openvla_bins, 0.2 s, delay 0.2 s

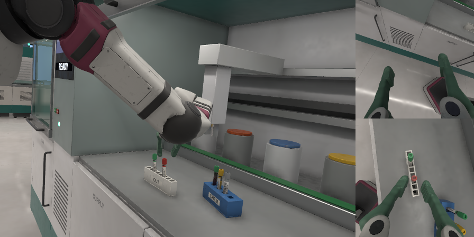R -35 108 897, -22 75 63, 96 6 26, 31. L -825 -24 953, 53 62 58, 84 -28 -47, 100. Camera 360, 9 -99 -12

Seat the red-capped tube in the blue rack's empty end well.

125 138 135 128 128 128 22 128 128 128 128 128 128 255
